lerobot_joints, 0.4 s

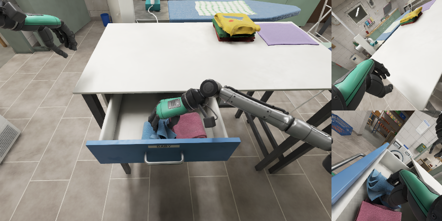R joints 58 36 -67 92 98 -55 -55, 457 13 812, -1 22 -98, -5 97 22, 18, tips 15 32 124, 21 65 125, 4 65 125, -13 61 122, -28 63 110. L joints 85 64 -67 84 93 -54 -9, 630 321 1014, 14 -12 -98, -89 42 -18, 23, tips 15 -28 124, 21 -66 125, 4 -66 125, -13 -66 122, -28 -68 109. Torso joints 236. Base. Head 0 42. Camera 141 0 1283, 65 0 -76, 0 -100 0
{"right_j1.pos": 58.2, "right_j2.pos": 35.6, "right_j3.pos": -67.2, "right_j4.pos": 92.5, "right_j5.pos": 97.6, "right_j6.pos": -54.6, "right_j7.pos": -55.4, "right_grip.pos": 19, "right_thumb_x.pos": 15.2, "right_thumb_y.pos": 32.0, "right_thumb_z.pos": 124.5, "right_index_x.pos": 20.6, "right_index_y.pos": 64.8, "right_index_z.pos": 125.3, "right_middle_x.pos": 3.6, "right_middle_y.pos": 65.3, "right_middle_z.pos": 124.6, "right_ring_x.pos": -12.8, "right_ring_y.pos": 60.8, "right_ring_z.pos": 121.7, "right_little_x.pos": -27.5, "right_little_y.pos": 62.7, "right_little_z.pos": 109.5, "left_j1.pos": 85.0, "left_j2.pos": 64.1, "left_j3.pos": -67.5, "left_j4.pos": 83.5, "left_j5.pos": 92.8, "left_j6.pos": -53.8, "left_j7.pos": -9.0, "left_grip.pos": 24, "left_thumb_x.pos": 14.9, "left_thumb_y.pos": -28.0, "left_thumb_z.pos": 124.4, "left_index_x.pos": 21.0, "left_index_y.pos": -65.7, "left_index_z.pos": 125.3, "left_middle_x.pos": 4.0, "left_middle_y.pos": -66.0, "left_middle_z.pos": 125.0, "left_ring_x.pos": -12.9, "left_ring_y.pos": -66.3, "left_ring_z.pos": 121.6, "left_little_x.pos": -27.5, "left_little_y.pos": -68.5, "left_little_z.pos": 109.2, "t1.pos": 235.7, "forward.pos": 0.0, "left.pos": 0.0, "turn_left.pos": 0.0, "pan.pos": -0.1, "tilt.pos": 42.0}

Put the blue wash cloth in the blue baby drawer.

{"right_j1.pos": 62.8, "right_j2.pos": 37.8, "right_j3.pos": -67.8, "right_j4.pos": 96.3, "right_j5.pos": 97.7, "right_j6.pos": -56.5, "right_j7.pos": -49.6, "right_grip.pos": 22, "right_thumb_x.pos": 15.2, "right_thumb_y.pos": 28.9, "right_thumb_z.pos": 124.4, "right_index_x.pos": 21.6, "right_index_y.pos": 64.7, "right_index_z.pos": 125.3, "right_middle_x.pos": 3.6, "right_middle_y.pos": 65.3, "right_middle_z.pos": 125.6, "right_ring_x.pos": -12.5, "right_ring_y.pos": 65.3, "right_ring_z.pos": 121.7, "right_little_x.pos": -27.5, "right_little_y.pos": 67.4, "right_little_z.pos": 109.5, "left_j1.pos": 85.0, "left_j2.pos": 64.1, "left_j3.pos": -67.5, "left_j4.pos": 83.6, "left_j5.pos": 92.8, "left_j6.pos": -53.9, "left_j7.pos": -9.0, "left_grip.pos": 24, "left_thumb_x.pos": 14.8, "left_thumb_y.pos": -27.7, "left_thumb_z.pos": 124.4, "left_index_x.pos": 21.0, "left_index_y.pos": -65.7, "left_index_z.pos": 125.2, "left_middle_x.pos": 3.9, "left_middle_y.pos": -66.2, "left_middle_z.pos": 125.0, "left_ring_x.pos": -12.9, "left_ring_y.pos": -66.3, "left_ring_z.pos": 121.6, "left_little_x.pos": -27.6, "left_little_y.pos": -68.3, "left_little_z.pos": 109.2, "t1.pos": 235.6, "forward.pos": 0.1, "left.pos": -0.1, "turn_left.pos": 0.0, "pan.pos": -0.1, "tilt.pos": 42.0}
